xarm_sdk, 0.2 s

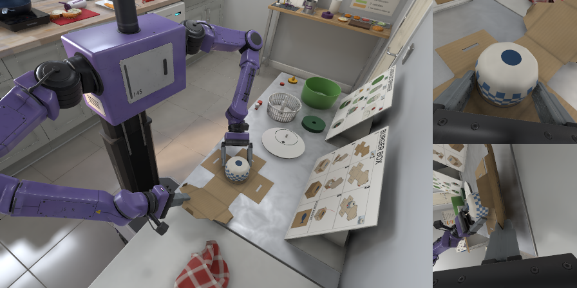R 411 -135 61, 24 83 -51, 0 -53 -85, 1. L 438 126 32, 54 -61 -58, -75 -67 0, 93. Base. Camera 716 -426 747, -40 58 -71, 77 63 8
right.set_servo_cartesian([411.0, -135.1, 61.4, -120.9, -7.6, -12.0])
right.set_gripper_position(9)
left.set_servo_cartesian([438.4, 126.4, 32.2, 179.9, -54.8, -48.2])
left.set_gripper_position(837)
base.move(0.0, 0.0, 0.0)

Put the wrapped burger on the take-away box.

right.set_servo_cartesian([410.9, -135.4, 61.0, -121.1, -7.5, -11.9])
right.set_gripper_position(3)
left.set_servo_cartesian([438.8, 127.1, 28.7, 180.1, -55.0, -48.4])
left.set_gripper_position(784)
